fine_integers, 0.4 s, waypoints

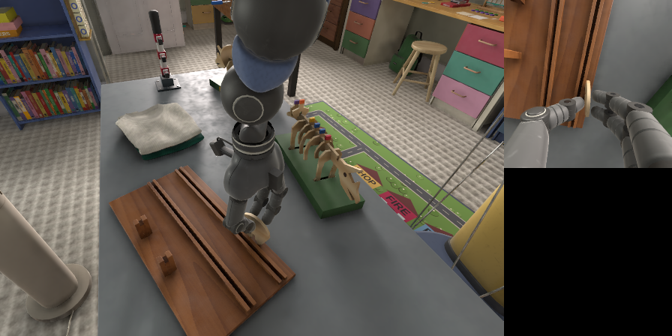R 832 14 82, -5 -4 -100, -79 -61 7, 11, tips 0 -18 175, 15 16 177, -15 16 177. Camera 913 324 500, -17 -72 -67, -98 21 2
83211,1374,8195,27613,-13657,-426,1129,0,-1767,17532,1517,1602,17720,-1517,1621,17734

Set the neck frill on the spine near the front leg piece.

83272,1339,7447,27622,-13669,-409,1421,0,-1933,17636,1517,1772,17823,-1517,1791,17837
